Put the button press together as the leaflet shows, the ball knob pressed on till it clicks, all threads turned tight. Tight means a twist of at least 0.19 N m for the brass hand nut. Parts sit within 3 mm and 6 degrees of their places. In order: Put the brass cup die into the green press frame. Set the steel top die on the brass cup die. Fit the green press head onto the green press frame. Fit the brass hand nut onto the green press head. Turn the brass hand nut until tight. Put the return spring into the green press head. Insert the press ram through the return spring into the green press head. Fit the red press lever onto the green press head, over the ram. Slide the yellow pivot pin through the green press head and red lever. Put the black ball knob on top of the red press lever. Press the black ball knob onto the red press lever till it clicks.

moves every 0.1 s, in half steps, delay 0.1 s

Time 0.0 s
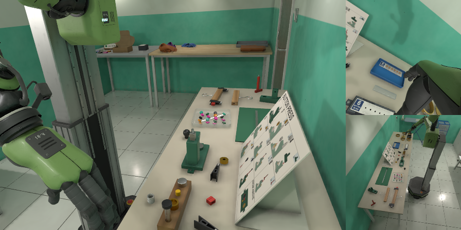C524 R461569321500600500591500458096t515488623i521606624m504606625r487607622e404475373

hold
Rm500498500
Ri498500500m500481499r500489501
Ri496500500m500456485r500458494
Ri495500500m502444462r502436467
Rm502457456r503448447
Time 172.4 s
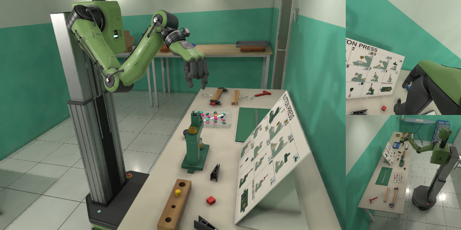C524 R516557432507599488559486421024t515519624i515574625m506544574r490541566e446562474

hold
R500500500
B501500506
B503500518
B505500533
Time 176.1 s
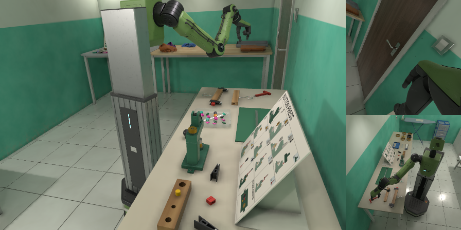C524 R616557681513599504590486541024t515519624i515574625m506544574r490541566e560562617

B520501541
R500498496 B515501532
B510501521
R500498496 B505501510
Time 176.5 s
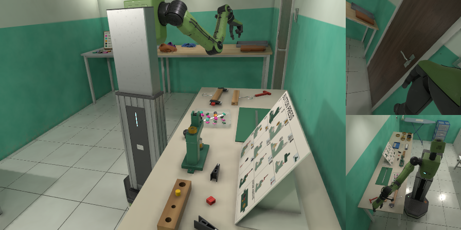C524 R610557706513599506585486551024t515519624i515574625m506544574r490541566e561562640

R500498496
hold
hold
hold
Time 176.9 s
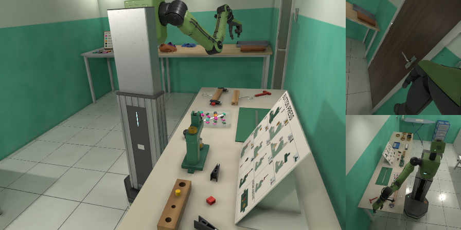C524 R610557705513599506585486551024t515519624i515574625m506544574r490541566e561562640

hold
hold
hold
hold
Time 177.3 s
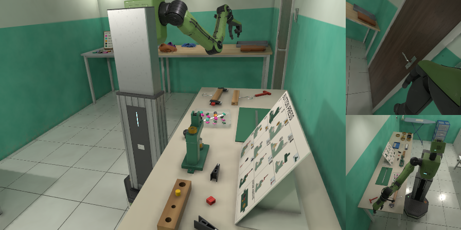C524 R610557706513599506585486551024t515519624i515574625m506544574r490541566e561562641

R511504491500506500500t500504500i500495500 B500500500
R528510481500512502500
R549518465500524504500t500504500i500495500
R563526451502532504500t500501500i500498500
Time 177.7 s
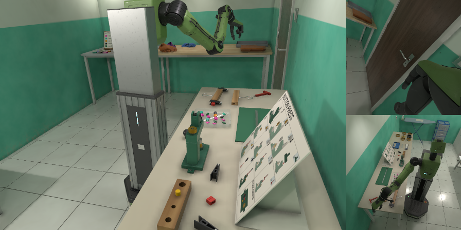C524 R615559702512599505589487544019t515523624i515570625m506544574r490541566e564561638

R570532440502536504500t500505499i501494499m500500499r500500499
R568536435502538504500t500501500i500498500m499500500r500499500
R563538433501538506500t500505499i501493499m500500499r500500499
R557540434501538506500t500499500i499500500m500500501r500500501
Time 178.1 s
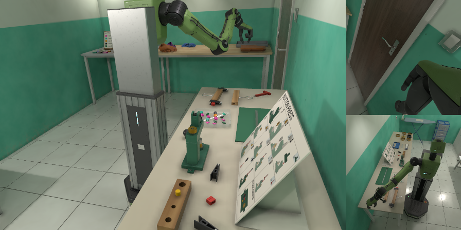C524 R629566689509600504598490518014t515526624i516566625m506543574r490540566e569560629

R551544432501538506500t500499501i500502501
R547548429500538504500i499504501
R541550429500538504500
R535552430500538504500
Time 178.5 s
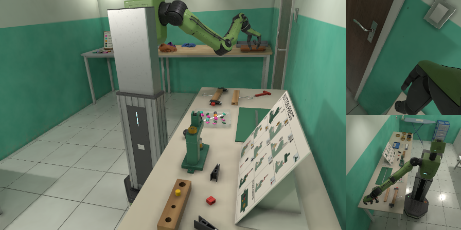C524 R638575677506600503600494494016t515525624i515568626m506543574r490540566e572560622

R529556431500538504500
R523560431500538504500
R517562434500538504500
R511564434500538504500
